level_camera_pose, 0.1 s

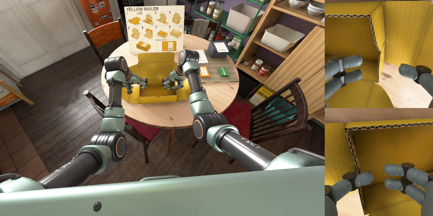R 47 586 523, -30 95 10, -95 -29 -9, 15, tips 0 -17 130, 12 15 130, -12 15 130. L -139 565 513, 20 92 34, -98 20 4, 51, tips 0 37 131, 12 -31 131, -12 -31 131. Base. Camera 1395, 0 84 55, 100 0 0
R512647381470595510405471491015t500500500i500500500m500500500 L465641378520592534402520504051t500500500i500500500m500500500 B500500500

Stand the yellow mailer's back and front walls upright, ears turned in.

R512649381469595509405469491025t500491506 L454636375528593526404528502047t500496499
